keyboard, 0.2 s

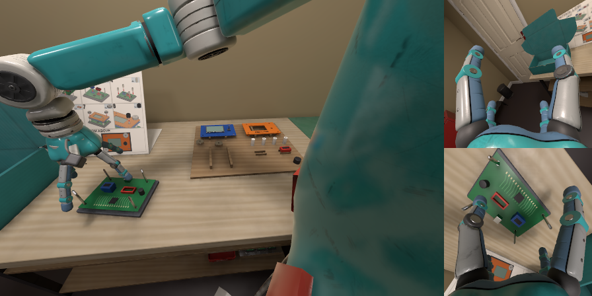R -297 265 251, 0 100 3, -100 0 5, 125, tips 0 -70 125, 86 0 116, 0 69 125, -86 0 116. L -453 -24 -266, -60 7 80, 78 -17 60, 126, tips 0 73 123, 73 0 123, 0 -73 123, -73 0 123. Base. Head -55 36. Camera 344, 0 59 81, 100 0 0

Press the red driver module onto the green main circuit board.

R> thumb 0 -1 -1 index 4 0 -3 ring -6 0 -5
